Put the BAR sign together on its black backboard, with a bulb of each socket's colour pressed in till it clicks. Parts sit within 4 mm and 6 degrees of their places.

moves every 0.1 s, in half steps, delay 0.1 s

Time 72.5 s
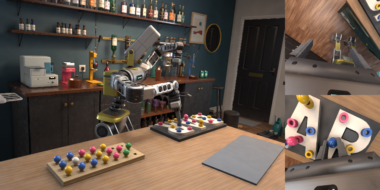C512 R563609579529596493477499403025e497561532 L568555694500600500469500405110e537513757

R498506500
hold
hold
R500500500500500500500
hold
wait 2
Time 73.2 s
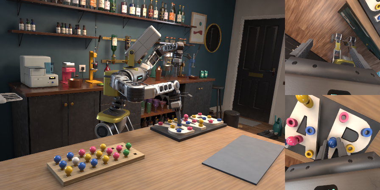C512 R563609579527596493477500403024e497560532 L568555693500600500469500405110e536513757

R500500500500500500512
hold
hold
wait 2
R500488500500500502500
R498470498
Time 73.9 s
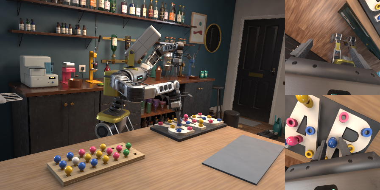C512 R563609579527596493477500403036e497560532 L568555693500600500469500405110e537513757

R483458483500502502500
R465456461500504500500
R454466446500516498500
R448482438500530498500
R439492428498536498500
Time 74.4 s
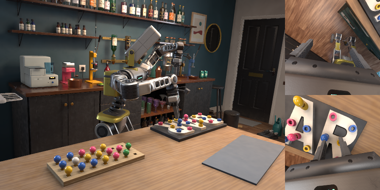C512 R556600572526596492472500404036e489557529 L568555693500600500469500405110e537513757

R429498419498534498500
R425500413498534498500
R427500413498534498500
R427500413498532498500
R425500413498532498500
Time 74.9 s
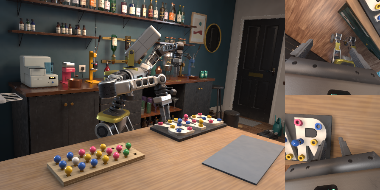C512 R538599550524596483442500418036e461556527 L568555693500600500469500405110e537513757

R425500413498534498500
R427500415498534498500e411498529
R427500415496532498500e421502531
R425500413496532498500
R423500413496534498500
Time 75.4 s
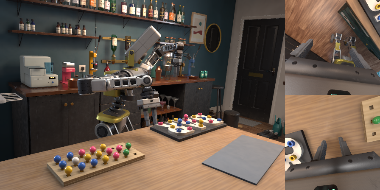C512 R517599526519595474420500440036e435556534 L568555693500600500469500405110e536513757

R423500415496534500500
R425500415496532500500e459504528
R427500415498532498500
R431502423498534498500
R439504432496536500500
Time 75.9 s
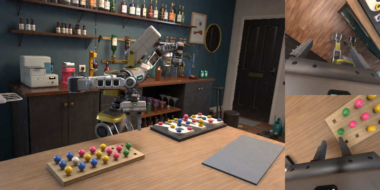C512 R497599503512594467406500467036e422555543 L568555693500600500469500405110e537513757

R450510442496528500500
R456520450498514500500
R471526467
R487526486
R498516498498500500500
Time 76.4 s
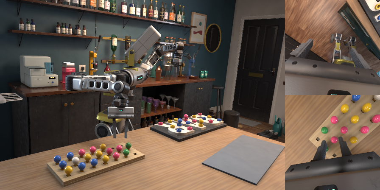C512 R483603488505593464401500486036e419554545 L568555693500600500469500405110e537513757

hold
hold
R500500500
R500502500
R500512500e502508498
R502524500
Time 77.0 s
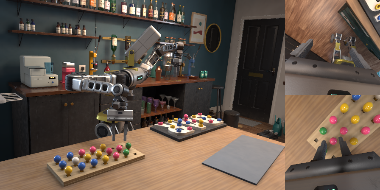C512 R483605488505593463401500486036e419554546 L568555693500600500469500405110e536513757

R502536498
R500542500
R500536500
R500524500
R500512500
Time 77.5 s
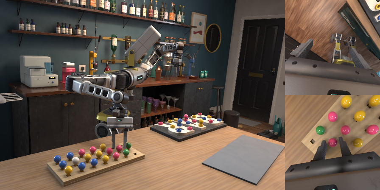C512 R483614488505593463401500487036e419555545 L568555693500600500469500405110e536513757

hold
hold
R500500500500502500479
hold
hold
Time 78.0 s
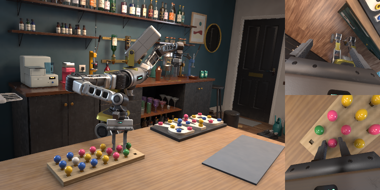C512 R483615488505593463401500487025e419555545 L568555693500600500469500405110e537513757

hold
hold
R500488500
R500474500
R502452502
R504434506e500506500
